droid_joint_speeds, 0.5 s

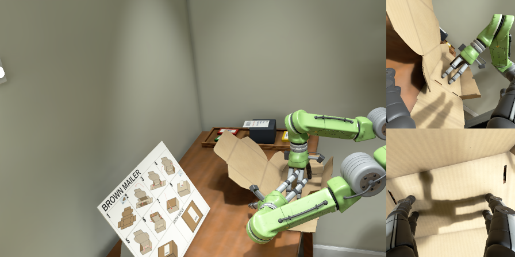R joints -22 11 55 39 49 -132 -10, 550 -6 789, 1 0 -100, 16 99 0, 126, tips 19 -76 145, 18 75 146, -18 75 146, -18 -76 146. L joints 23 45 16 12 129 -142 74, 599 175 866, 0 -99 -15, -77 -9 64, 126, tips 19 101 127, 18 -102 129, -18 -101 129, -18 103 129. Torso joints 609. Base. Camera 374 1415 1638, 34 -86 -38, -94 -32 -12

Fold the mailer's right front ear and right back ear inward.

[0.00, 0.03, -0.13, 0.11, 0.01, -0.02, 0.01, 0.05, 0.000, 0.004, 0.003, 0.000, -0.001, 0.002, 0.000, 0.000, 0.000, 0.000, 0.005, 0.002, -0.19, -0.64, 0.45, 0.42, 0.04, 0.28, 0.20, 0.00, 0.000, 0.000, 0.000, 0.000, 0.000, 0.000, 0.000, 0.000, 0.000, 0.000, 0.000, 0.000, 0.010, 0.000, 0.000, 0.000]
